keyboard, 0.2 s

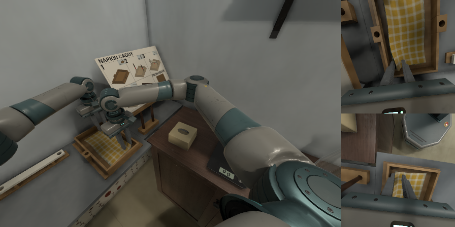R -217 493 376, 0 100 0, -58 0 -81, 26. L -388 493 498, 0 100 0, -58 0 -81, 26. Base. Camera 534, 0 62 78, 100 0 0

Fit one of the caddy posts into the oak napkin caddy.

R> r1 L> r1
